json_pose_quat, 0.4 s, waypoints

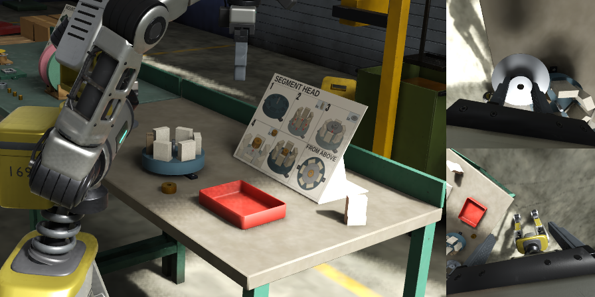R 340 18 485, 0 0 -100, 0 -100 0, 110. L -35 723 142, 0 0 -100, 92 38 0, 43. Base. Camera 364 -1327 798, -4 94 -34, 100 5 4
{"right": {"position": [0.340, 0.018, 0.485], "rotation": [0.000, -1.000, 0.000, 0.000], "gripper": 0.110}, "left": {"position": [-0.035, 0.723, 0.142], "rotation": [0.000, -0.557, -0.831, 0.000], "gripper": 0.043}, "base": [0.000, 0.000, 0.000]}

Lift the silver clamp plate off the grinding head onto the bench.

{"right": {"position": [0.341, 0.018, 0.485]}, "left": {"position": [-0.053, 0.726, 0.064], "rotation": [0.001, -0.563, -0.826, 0.000], "gripper": 0.030}}
